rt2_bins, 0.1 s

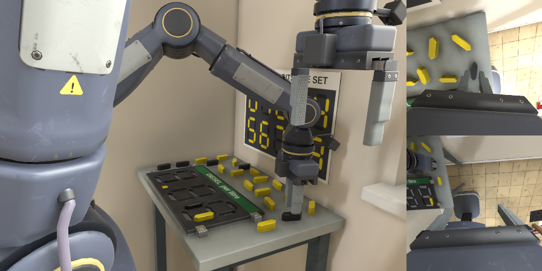R 422 -171 277, 0 0 -100, 0 -100 0, 110. L 565 29 33, 0 0 -100, -30 -95 0, 22. Base. Camera 102 -439 360, 42 87 -25, 90 -44 0

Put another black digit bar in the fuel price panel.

0 128 128 128 128 128 128 0 128 128 128 128 128 128 204 128 128 128
